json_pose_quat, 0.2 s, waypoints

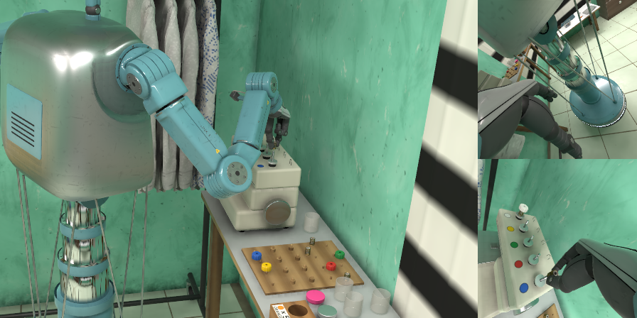R 450 -281 1029, 0 0 -100, 99 14 0, 2, tips 16 34 124, 16 58 126, 7 45 63. L 128 262 828, -1 9 -100, 8 99 9, 96, tips 15 12 123, 21 -106 124, 4 -106 125. Base. Camera -889 -1500 1752, 64 65 -40, 73 -68 6
{"right": {"position": [0.450, -0.281, 1.029], "rotation": [0.001, 0.658, 0.753, -0.002], "gripper": 0.002, "thumb": [0.016, 0.034, 0.124], "index": [0.016, 0.058, 0.126], "middle": [0.007, 0.045, 0.063]}, "left": {"position": [0.128, 0.262, 0.828], "rotation": [0.004, -0.040, -0.998, -0.045], "gripper": 0.096, "thumb": [0.015, 0.012, 0.123], "index": [0.021, -0.106, 0.124], "middle": [0.004, -0.106, 0.125]}, "base": [0.000, 0.000, 0.000]}

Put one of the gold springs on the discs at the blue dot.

{"right": {"position": [0.450, -0.281, 1.026], "rotation": [0.001, 0.657, 0.754, 0.000], "gripper": 0.001, "thumb": [0.017, 0.045, 0.121], "index": [0.018, 0.047, 0.121], "middle": [0.007, 0.045, 0.062]}}
